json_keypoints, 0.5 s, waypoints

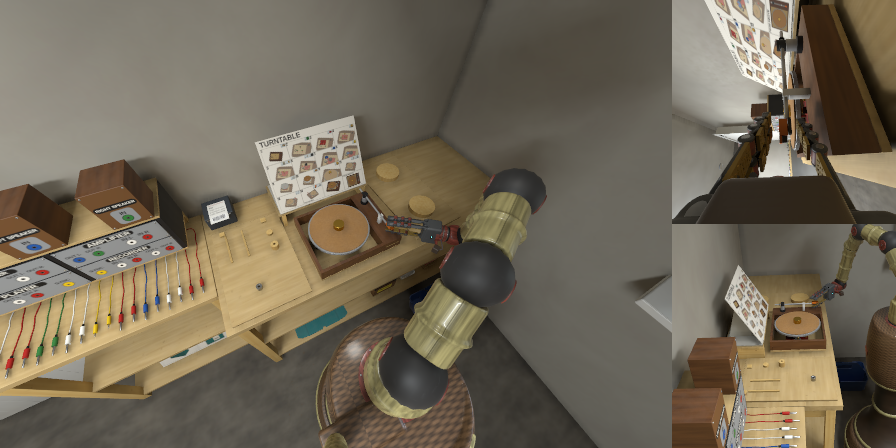R 471 -274 125, 59 80 -3, -2 -2 -100, 40. Base. Camera 43 154 900, 54 -24 -80, -41 -91 0
{"arm": {"points": [400.0, -370.2, 129.0, 471.7, -272.9, 155.1, 470.5, -274.4, 95.2]}, "base": [0.0, 0.0, 0.000]}

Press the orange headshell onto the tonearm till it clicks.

{"arm": {"points": [398.9, -369.6, 125.7, 470.4, -272.1, 152.1, 469.2, -273.5, 92.1]}}
